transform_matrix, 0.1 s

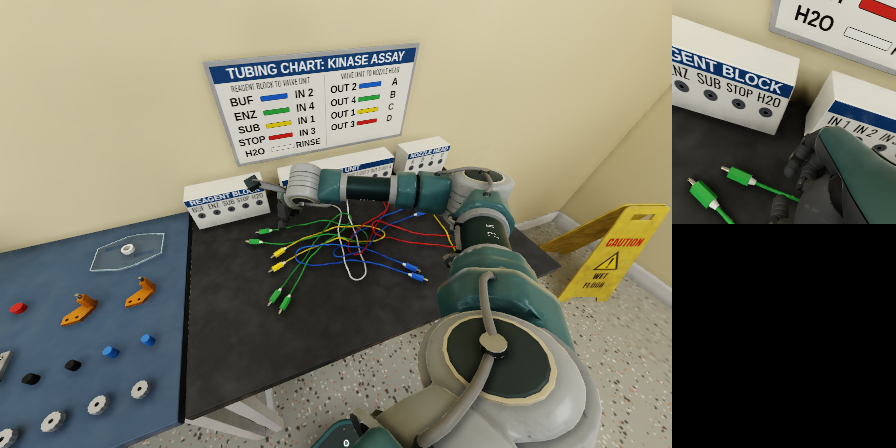R 581 -252 41, 10 30 -95, 87 -49 -7, 9, tips 17 30 106, 18 65 107, 7 43 74, -10 40 66, -21 39 59. Base. Head -41 46. Camera 114 -57 538, 53 -45 -72, -65 -76 0
matrix: 0.486 0.868 0.101 0.581 0.816 -0.492 0.305 -0.252 0.314 -0.066 -0.947 0.041; gripper: 0.009; thumb: 0.017 0.030 0.106; index: 0.018 0.065 0.107; middle: 0.007 0.043 0.074; ring: -0.010 0.040 0.066; little: -0.021 0.039 0.059
base: 0.000 0.000 0.000
head: -0.707 0.804

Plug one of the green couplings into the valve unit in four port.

matrix: 0.489 0.867 0.101 0.581 0.814 -0.494 0.305 -0.253 0.315 -0.067 -0.947 0.041; thumb: 0.018 0.030 0.106; index: 0.018 0.065 0.108; middle: 0.007 0.044 0.073; ring: -0.010 0.041 0.065; little: -0.022 0.039 0.059
